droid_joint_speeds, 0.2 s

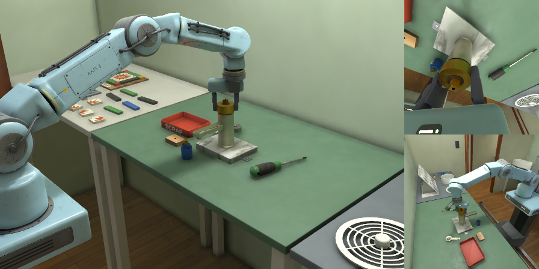R joints -7 65 -14 47 -10 83 105, 759 22 150, 0 1 -100, 73 -69 0, 52. Torso joints 587. Base. Camera -192 -950 680, 59 70 -42, 75 -66 -4

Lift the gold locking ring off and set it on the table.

[0.01, 0.03, 0.01, -0.06, -0.02, 0.04, -0.04, 0.41, 0.000, 0.000, 0.000, 0.00]
